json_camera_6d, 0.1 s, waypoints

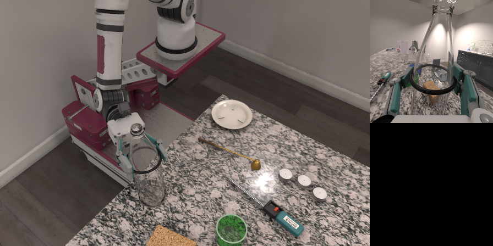R -90 93 804, 50 64 -58, -86 32 -39, 79. Camera 1752, 0 -68 -74
{"arm": {"position": [-0.090, 0.093, 0.804], "rotation": [0.062, -0.697, -0.714, -0.864, 0.321, -0.388], "gripper": 0.079}}

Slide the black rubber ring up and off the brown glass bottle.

{"arm": {"position": [-0.090, 0.094, 0.805], "rotation": [0.086, -0.706, -0.703, -0.862, 0.301, -0.407], "gripper": 0.089}}
